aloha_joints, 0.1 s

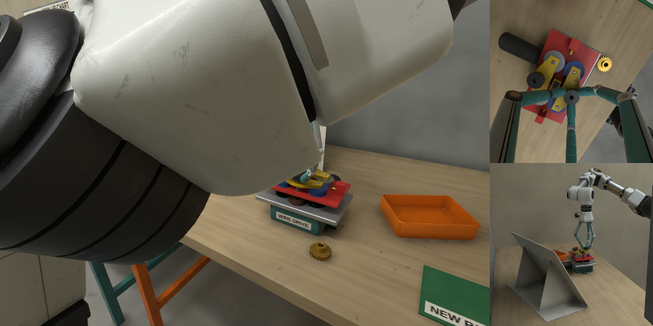R joints -42 134 50 114 -67 74 60, 451 -167 949, 0 0 -100, -100 10 0, 22, tips 0 -17 199, 15 9 199, -15 8 199. Torso joints 270. Base. Camera -4 -348 1205, 74 52 -42, 55 -83 -5
[-0.735, 2.331, 0.881, 1.992, -1.175, 1.286, 1.052, 0.13, 0.000, -0.017, 0.199, 0.015, 0.009, 0.199, -0.015, 0.008, 0.199, 0.270, 0.000, 0.000, 0.000]

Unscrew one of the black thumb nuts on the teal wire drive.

[-0.763, 2.317, 0.915, 1.989, -1.190, 1.307, 0.848, 0.04, 0.000, -0.004, 0.195, 0.001, -0.001, 0.193, 0.003, 0.000, 0.192, 0.270, 0.000, 0.000, 0.000]
